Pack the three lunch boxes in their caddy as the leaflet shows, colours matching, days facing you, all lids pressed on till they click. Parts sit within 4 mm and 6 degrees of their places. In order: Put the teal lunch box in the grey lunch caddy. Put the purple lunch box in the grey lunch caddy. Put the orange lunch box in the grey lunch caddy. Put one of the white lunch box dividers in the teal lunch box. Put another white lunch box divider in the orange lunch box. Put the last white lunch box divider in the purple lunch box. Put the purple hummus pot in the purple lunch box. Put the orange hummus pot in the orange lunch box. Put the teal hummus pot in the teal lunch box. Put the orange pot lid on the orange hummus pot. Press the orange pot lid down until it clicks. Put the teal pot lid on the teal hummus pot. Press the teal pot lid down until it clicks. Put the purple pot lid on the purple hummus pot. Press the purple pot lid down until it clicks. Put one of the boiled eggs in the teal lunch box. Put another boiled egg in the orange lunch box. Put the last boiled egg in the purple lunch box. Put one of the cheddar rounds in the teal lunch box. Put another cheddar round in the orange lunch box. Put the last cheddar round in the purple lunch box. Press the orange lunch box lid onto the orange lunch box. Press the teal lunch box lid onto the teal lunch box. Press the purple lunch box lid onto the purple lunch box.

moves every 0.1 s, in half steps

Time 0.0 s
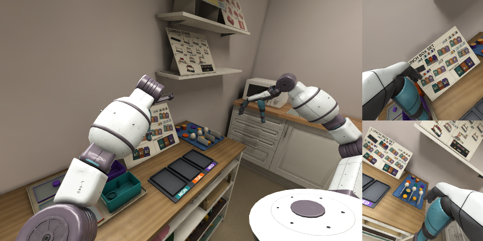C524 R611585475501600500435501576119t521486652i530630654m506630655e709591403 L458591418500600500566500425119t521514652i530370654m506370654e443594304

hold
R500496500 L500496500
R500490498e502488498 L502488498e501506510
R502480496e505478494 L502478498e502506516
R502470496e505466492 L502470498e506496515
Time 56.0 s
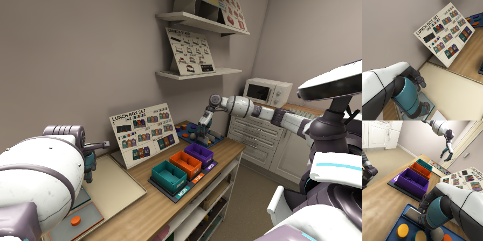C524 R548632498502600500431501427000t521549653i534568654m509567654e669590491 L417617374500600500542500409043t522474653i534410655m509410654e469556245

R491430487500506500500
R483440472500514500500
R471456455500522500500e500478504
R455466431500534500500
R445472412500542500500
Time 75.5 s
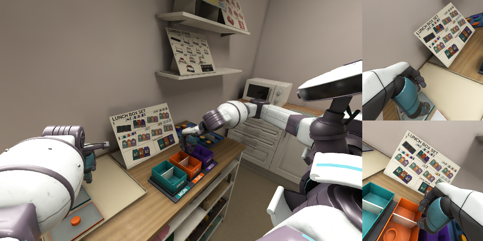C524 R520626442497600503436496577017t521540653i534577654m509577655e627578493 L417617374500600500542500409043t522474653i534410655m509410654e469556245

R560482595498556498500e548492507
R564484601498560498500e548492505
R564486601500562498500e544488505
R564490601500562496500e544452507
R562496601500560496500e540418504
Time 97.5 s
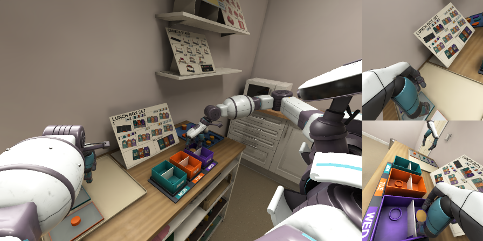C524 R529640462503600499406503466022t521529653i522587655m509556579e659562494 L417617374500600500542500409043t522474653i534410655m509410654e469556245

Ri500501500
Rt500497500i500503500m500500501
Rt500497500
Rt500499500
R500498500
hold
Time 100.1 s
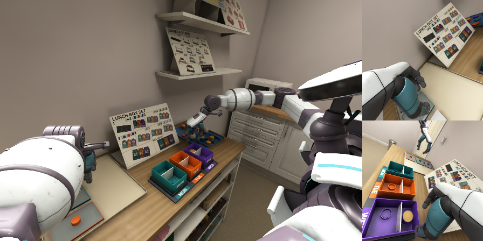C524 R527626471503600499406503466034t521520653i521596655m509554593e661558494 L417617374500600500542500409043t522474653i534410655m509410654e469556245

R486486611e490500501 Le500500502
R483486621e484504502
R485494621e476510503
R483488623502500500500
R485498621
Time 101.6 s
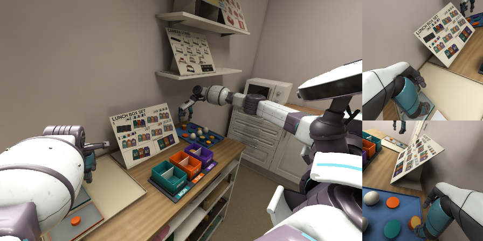C524 R516632554502600498406501466035t521520653i521596655m509554593e618571491 L417617374500600500542500409043t522474653i534410655m509410654e469556245

R499520508
hold
R500500500
hold
R500504500
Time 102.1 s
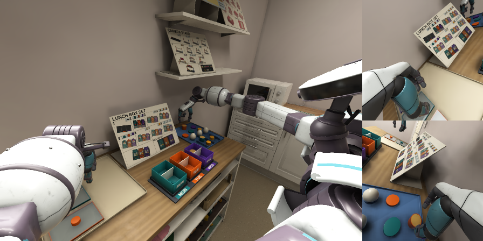C524 R516633555502600499406502466035t521520653i521596655m509554593e616572491 L417617374500600500542500409043t522474653i534410655m509410654e469556245

R500522500
R502540500502500500500
R502548500e502516500
R502540502
R500522500
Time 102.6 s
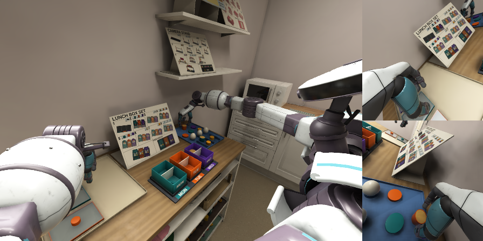C524 R516642555502600500406502466035t521520653i521596655m509554593e616575490 L417617374500600500542500409043t522474653i534410655m509410654e469556245

hold
hold
Rt500504500i500497500
Rt501507500i501494500
Rt500510500i501491500
Rt500510500
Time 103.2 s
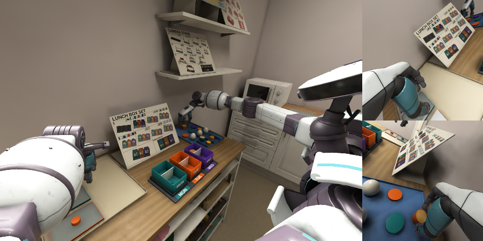C524 R516643555502600500406502466028t522525653i522592655m509554593e616576490 L417617374500600500542500409043t522474653i534410655m509410654e469556245

Rt500504500i501494500
Rt500499499i500497499
Rt501503499i501494499m500500497
Rt501506499i501493499m500499496
Rt501507499m500499496
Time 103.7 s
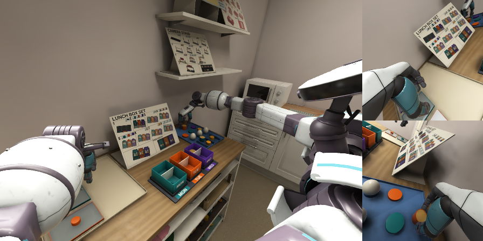C524 R516643555502600500406502466022t521528653i523586655m509554591e616576490 L417617374500600500542500409043t522474653i534410655m509410654e469556245

Rt501508499i501493499m500500496
Rm500500496
Rm500500496
Rm500500496
R500496500
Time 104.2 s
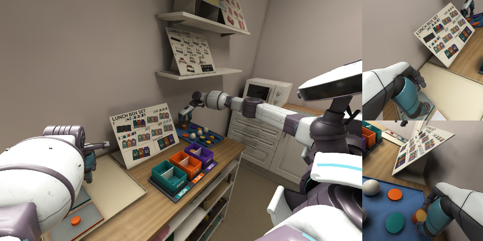C524 R516643555502600500406502466021t522529653i523586655m509554585e616576490 L417617374500600500542500409043t522474653i534410655m509410654e469556245

R500476500m500500496
R500456498
R499448486
R498454466m500501498
R494466439e561470512
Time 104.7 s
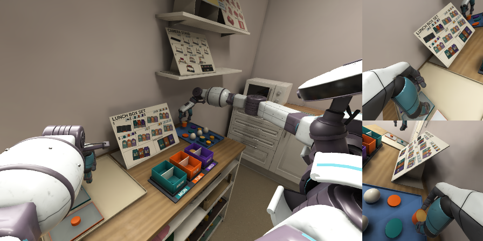C524 R516634552502600501406503466021t522529653i523586655m509554580e621571492 L417617374500600500542500409043t522474653i534410655m509410654e469556245

R493474415
R491474394
R490472382e568476507
R489470376e556470504
R489472374498500500500e546472501
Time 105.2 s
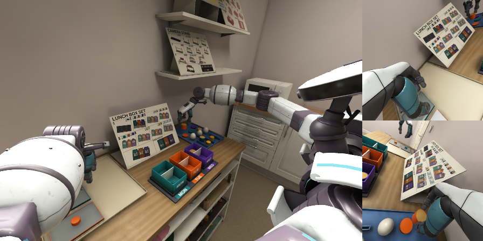C524 R514628527503600502406503466021t522529653i523586655m509555579e639563495 L417617374500600500542500409043t522474653i534410655m509410654e469556245

R487476374e534474500
R489482374e522480500
R489484376e514482499
R489486376e506480499
R487488374e500478498
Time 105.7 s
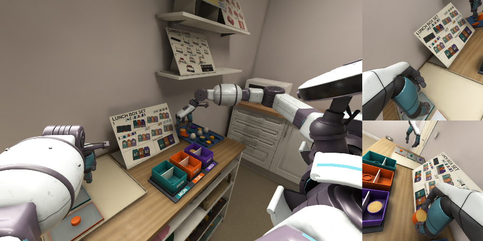C524 R512622491503600502406503466021t522529653i523586655m509555579e645557495 L417617374500600500542500409043t522474653i534410655m509410654e469556245

R489496372e494478497
R489498374e486480499 Le500500498
R489500374e478482498
R491508376e470484499
R486494384
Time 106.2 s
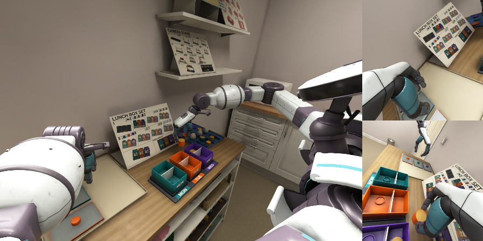C524 R509622457503600501406503467021t522529653i523586655m509555579e640551494 L417617374500600500542500409043t522474653i534410655m509410654e469556245

R492502401
R494504419
R496512445
R498524466e482500498
R500536484
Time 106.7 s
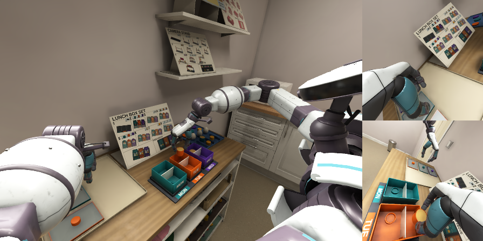C524 R508625438503600501406503467021t522529653i523586655m509555579e632549493 L417617374500600500542500409043t522474653i534410655m509410654e469556245

R498540496
R500530500
hold
hold
hold
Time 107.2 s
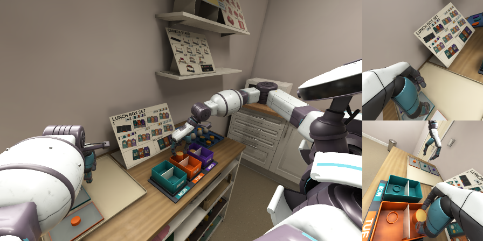C524 R508630437503600501406503466021t522529653i523586655m509555579e631552493 L417617374500600500542500409043t522474653i534410655m509410654e469556245

R500512500
R500526500
R502534500
R500532500e498510502
R500530498e492506499
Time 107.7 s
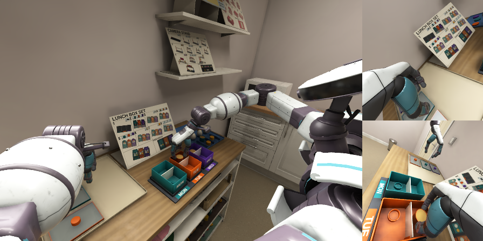C524 R508637437503600501406503467021t522529653i523586655m509555579e631555493 L417617374500600500542500409043t522474653i534410655m509410654e469556245

R500524498t501506499i500495499m500501500
R500510500t500502500i500498500
Rt500499500i500501500m500499500
Rm500499500
Rt500499500i500501500
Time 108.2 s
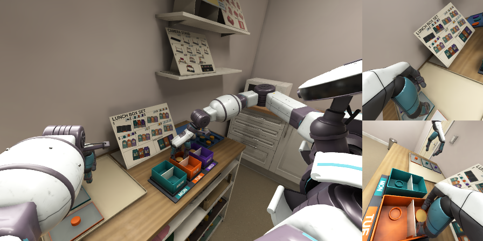C524 R508640437503600501406503466023t522527653i523588655m509555579e630556493 L417617374500600500542500409043t522474653i534410655m509410654e469556245

Rt500499500i500501500
Rm500500506
R500498500t500498500i499503500m500499508
Rm500499509
R500496500m500500507
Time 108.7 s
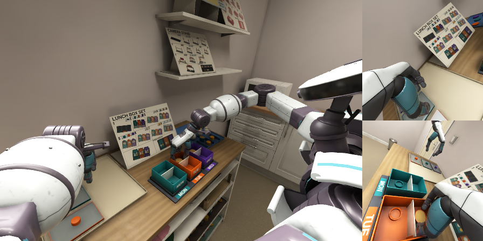C524 R508639437503600501406503466025t521526653i522590655m509553587e630556493 L417617374500600500542500409043t522474653i534410655m509410654e469556245

Ri500500499
R498494500
R500494500t500503500i500497500m500501502
R500490500t500504499i500498500
R500488500t500506499i500495500m500500498
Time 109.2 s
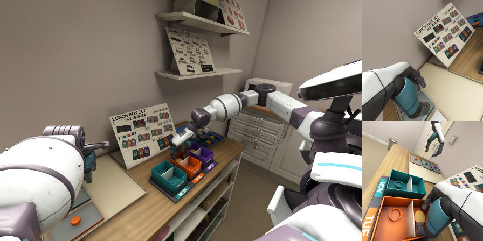C524 R508638437503600501406503466023t522528653i522588655m509554592e630555493 L417617374500600500542500409043t522474653i534410655m509410654e469556245

R500480500t501507499i501494499m500499496
R500478500t500500501i500499500m500500501
R500476500t500501500i500499500
R500476500t499497501i499502501
R500484502
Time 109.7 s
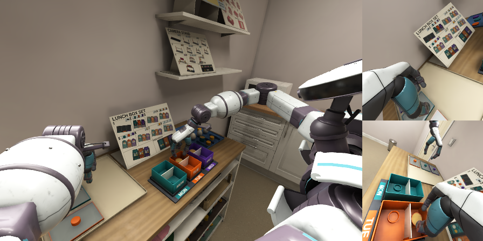C524 R508632437503600501406503466018t522532653i523585655m509554592e631553493 L417617374500600500542500409043t522474653i534410655m509410654e469556245

R500494500i500501500
R500500500
hold
R500498502i500501500
R503486506t500496499i499505500
R508472515t500493499i499508500e516484502
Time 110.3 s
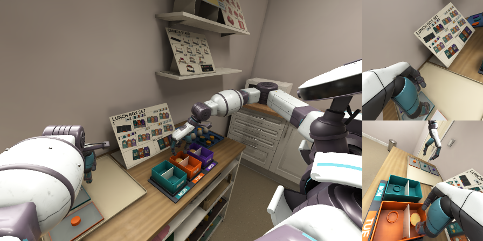C524 R508629438503600501406503466024t521527653i522589655m509554592e632552493 L417617374500600500542500409043t522474653i534410655m509410654e469556245

R520474536t500491500i499509500e534488502
R534484558e556498506
R548486583e576508506
R560488601e588514505
R565490609e590516501
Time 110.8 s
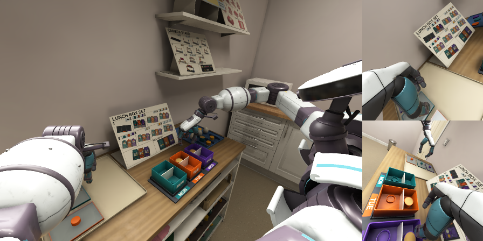C524 R520625458502600501406503466035t521520653i521596655m509554592e648552494 L417617374500600500542500409043t522474653i534410655m509410654e469556245

R563492609498500500500e585518497
R563500609e575518496
R563506611e565520493
R563516609e559522492
R561514609e551516491
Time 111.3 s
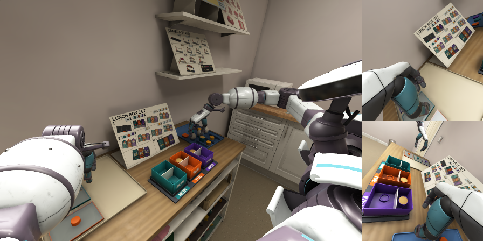C524 R536626487502600500406502466035t521520653i521596655m509554592e668558493 L417617374500600500542500409043t522474653i534410655m509410654e469556244

R559524605e541516492
R556526598
R546520581
R536518562
R522522539
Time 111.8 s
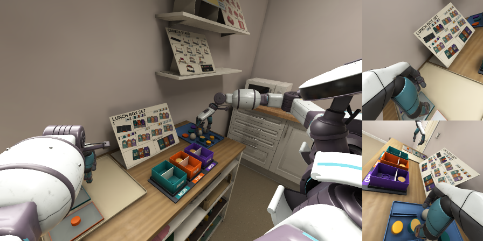C524 R548631508502600499406502466035t521520653i521596655m509554592e677563491 L417617374500600500542500409043t522474653i534410655m509410654e469556245

R512528521
R505520509
hold
R500502500
hold
R500504500
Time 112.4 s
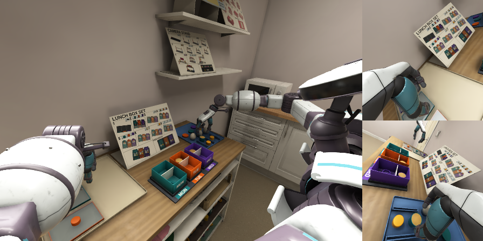C524 R549635511503600500406502466035t521520653i521596655m509554592e677564491 L417617374500600500542500409043t522474653i534410655m509410654e469556245

R500520498e496500502
R498538498e496506502
R498542498e490510503
R500536500
R500520500500500500500
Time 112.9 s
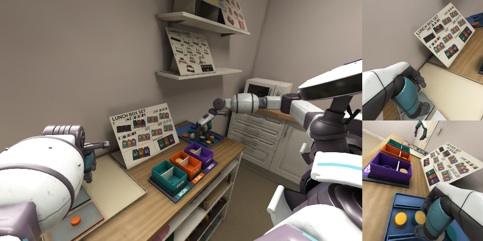C524 R549642511503600499406502466035t521520653i521596655m509554592e676566492 L417617374500600500542500409043t522474653i534410655m509410654e469556245

R502510500
hold
Rt500504500i500498500
Rt500508500i500495500
Rt501511500i501492500
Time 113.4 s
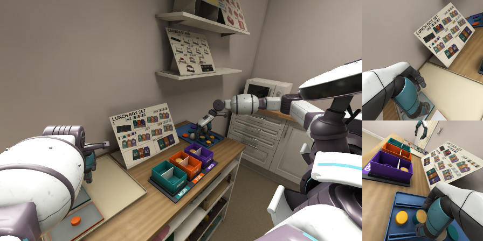C524 R549644511503600499406502466028t521525653i522593655m509554592e676566492 L417617374500600500542500409043t522474653i534410655m509410654e469556245

Rt500510500i501490500
Rt500504500i501495500
Rt500500499i500499500
Rt500504499i500496499m500500499
Rt501507499i501494499m500499496
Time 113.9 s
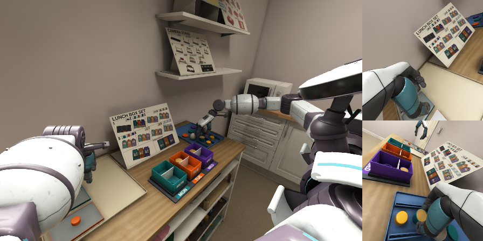C524 R549644511503600499406502466021t521530653i522588655m509554592e676566492 L417617374500600500542500409043t522474653i534410655m509410654e469556245

hold
Rt501508499i501493499m500500496
Rm500500496
Rm500500496
Ri501492499m500500496
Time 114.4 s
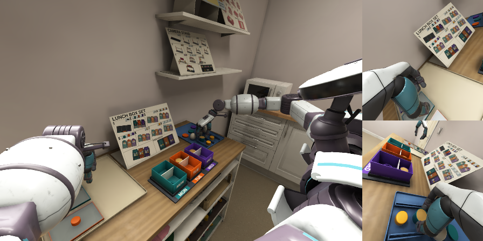C524 R549644511503600499406502466020t522531653i522588655m509554585e676566492 L417617374500600500542500409043t522474653i534410655m509410654e469556245

R498496500
R498474500m500500496
R498448498
R493438489
R486442476m500501498e500478500
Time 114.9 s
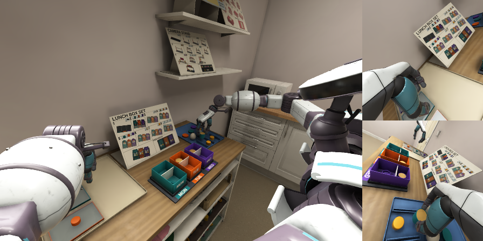C524 R549635510503600500406502466020t522531654i522588655m509554580e677564491 L417617374500600500542500409043t522474653i534410655m509410654e469556245

R470456457e488478503
R457468435e475482505
R443470416e467480507
R434474401e457476508
R428470396e447472508
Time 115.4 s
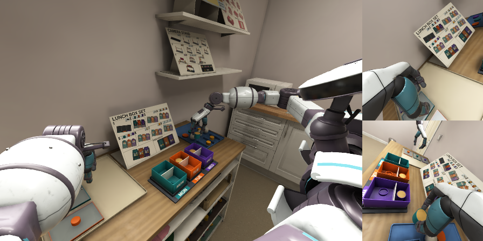C524 R537626491503600500406503466020t522531654i522588655m509555579e669558493 L417617374500600500542500409043t522474653i534410655m509410654e469556245

R431472394e441476508
R433480394e435478507
R429476394e427472504
R431484394e417472501
R431486392
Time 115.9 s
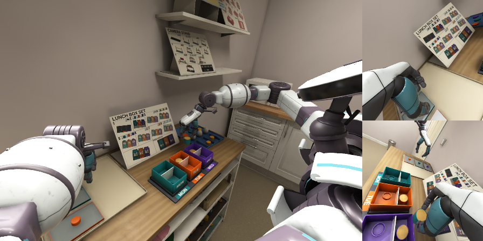C524 R517620460504600500406504466020t522531654i522588655m509555579e650551494 L417617374500600500542500409043t522474653i534410655m509410654e469556245

R431492392
R431494392e403476490
R431498392e403470486
R431500392e399478481
R432502396e400484477
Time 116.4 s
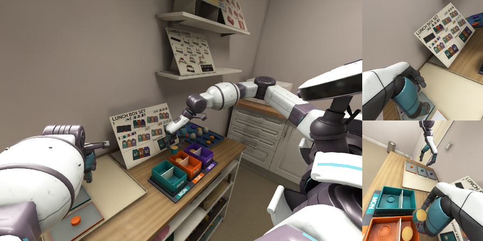C524 R499619431504600500406503466020t522531654i522588655m509555579e624544491 L417617374500600500542500409043t522474653i534410655m509410654e469556245

R440506405e406486474
R450504420
R460508438
R476524459
R486538476
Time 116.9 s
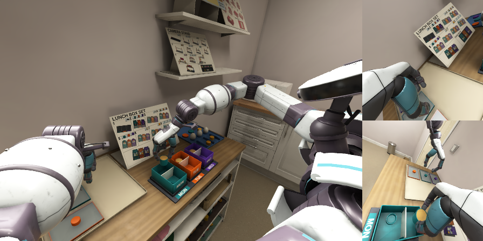C524 R488623414504600501406504467020t522531654i522588655m509555579e604543484 L417617374500600500542500409043t522474653i534410655m509410654e469556245

R495548491e486518499
R498546498
R500530500
hold
hold
hold
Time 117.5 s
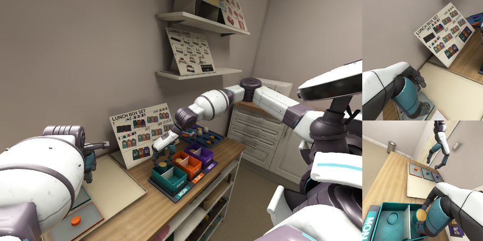C524 R487631413503600500406503467020t522531654i522588655m509555579e602547484 L417617374500600500542500409043t522474653i534410655m509410654e469556245

R500512502
R502526504
R502534502
R500534502
R500530500
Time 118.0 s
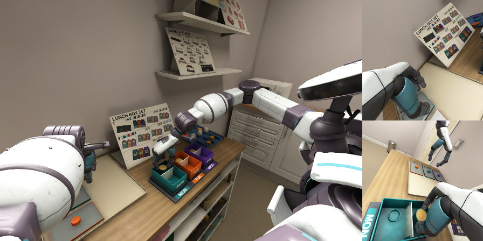C524 R487637414503600500406503466020t522531654i522588655m509555579e601551485 L417617374500600500542500409043t522474653i534410655m509410654e469556245

R500526500t500505499i500494499m500501500e496506500
R500514500t500502500i500498500m500501500e494502497
R500502500t500499500i500501500m500499500
Rm500499500
Rt500499500i500501500
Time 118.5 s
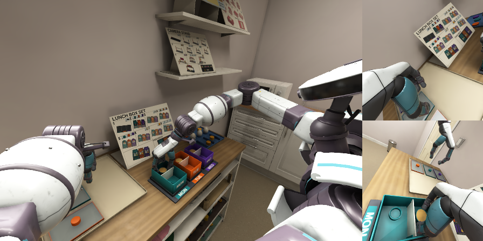C524 R487640414503600500406503466022t522529654i522589655m509555579e601552485 L417617374500600500542500409043t522474653i534410655m509410654e469556245

Ri500501500
Ri500501500
R500498500t500497500i499504500
R500496500i499505500
Ri499505500
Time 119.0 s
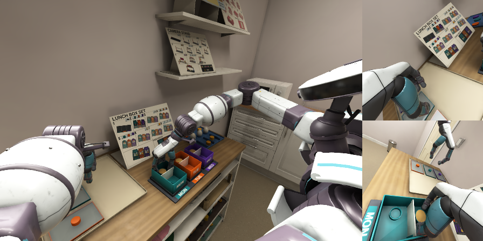C524 R488640414503600500406503466026t521526654i522591655m509555579e601552485 L417617374500600500542500409043t522474653i534410655m509410654e469556245

R498496502t501500500
R498494502
R498492500t500503500i500498500m499500514
R498490500
R500488500t500506499i501494499m500500508
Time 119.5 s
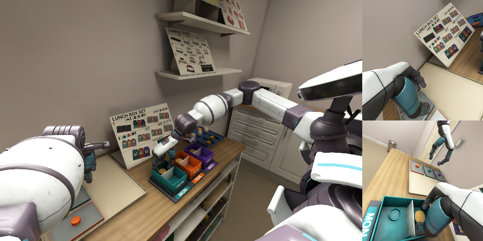C524 R487638414503600500406503466024t522528654i522591655m508554590e601552485 L417617374500600500542500409043t522474653i534410655m509410654e469556245

R500482500t500508498i501492498m500500497
R500476500i501493499
R500474500t499497501i499500501m500500503
R500476500t499498501i499502501m500500504
R500486500t500496501
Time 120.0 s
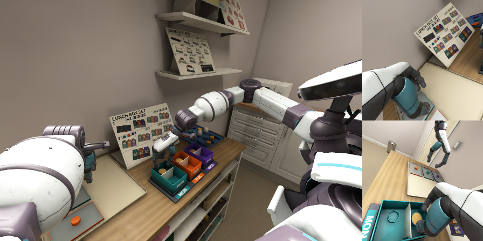C524 R487632414503600500406503467017t521532653i522586655m509554591e602549485 L417617374500600500542500409043t522474653i534410655m509410654e469556245

Rt500498500m500501502
R500500500
hold
R500500500t500502500i500499500
R498510498498500502500t500505500i500496500e500498500
R498518498497500506500e502512502
